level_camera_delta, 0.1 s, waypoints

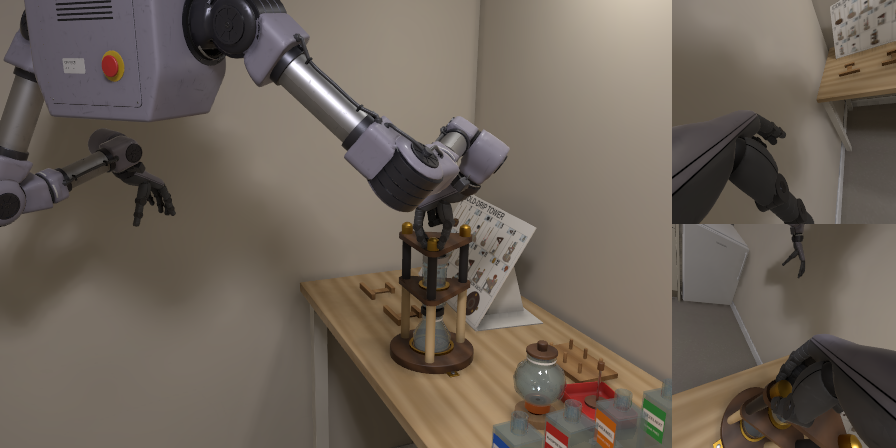R 203 407 1282, 1 100 -1, -79 1 61, 17, tips 15 31 124, 22 64 125, 5 63 124, -12 41 58, -27 39 52. L -470 416 1558, 1 100 0, -47 0 -88, 96, tips 15 12 123, 26 -105 124, 5 -106 125, -16 -106 122, -40 -102 103. Base. Camera 706, 0 27 96, 100 1 0

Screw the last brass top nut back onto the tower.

R497500501501599500486t503525490i499488496m500490495r500501498l500500499 L500500500500499501500 B500500500
